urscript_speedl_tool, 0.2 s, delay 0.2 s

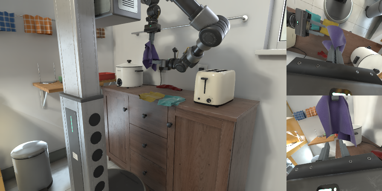R 85 40 1172, -73 -6 68, 69 0 73, 31. L 57 -90 1242, -8 99 -11, -78 0 63, 2. Base. Camera 1080, 0 23 97, 100 1 0

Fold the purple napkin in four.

speedl(in_tool([0.000, 0.000, 0.000, 0.00, 0.00, 0.00]), a=5) # right
rq_move(182) # right
speedl(in_tool([0.000, 0.000, 0.000, 0.00, 0.00, 0.00]), a=5) # left
rq_move(242) # left
set_base([0.000, 0.000, 0.00])
